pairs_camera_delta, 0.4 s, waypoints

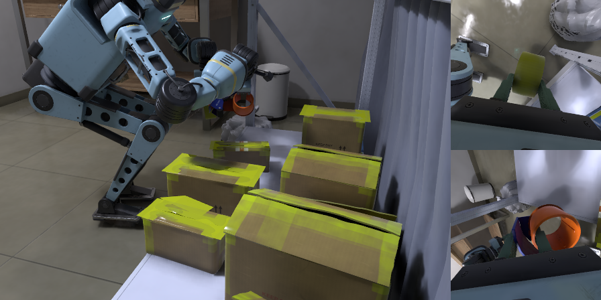R 67 -214 1372, 3 36 93, -3 93 -36, 33. L -78 -228 1643, 0 92 39, 100 -4 9, 48. Base. Camera 899, 0 -92 -40

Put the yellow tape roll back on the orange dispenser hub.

R: position x=+0 y=+0 z=+0 rotation rx=-0.1 ry=+0.0 rz=+0.2 grip=-33 | L: position x=+0 y=+0 z=+0 grip=-10 | base forward=+2 left=-12 turn_left=+0.9
